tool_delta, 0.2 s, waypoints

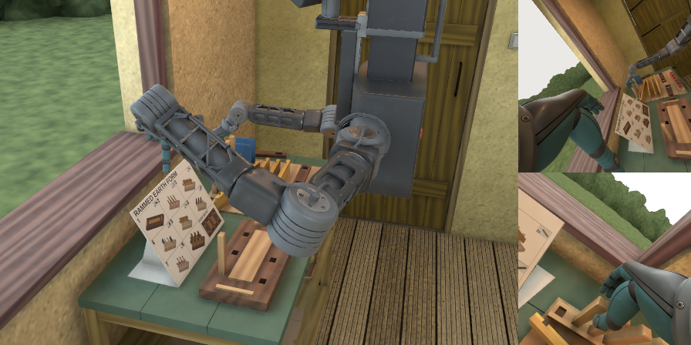R -170 912 1878, 0 100 0, -96 0 27, 40, tips 15 19 124, 24 74 125, 6 74 125, -10 40 66. L -216 526 1111, -6 97 25, 22 26 -94, 96, tips 15 12 123, 21 -106 124, 4 -106 125, -13 -107 122. Base. Camera 1104, 0 46 89, 100 0 0

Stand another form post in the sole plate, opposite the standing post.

R500501514500500500492t500504500i500496500m500495500r500500500 L500500500 B500500500
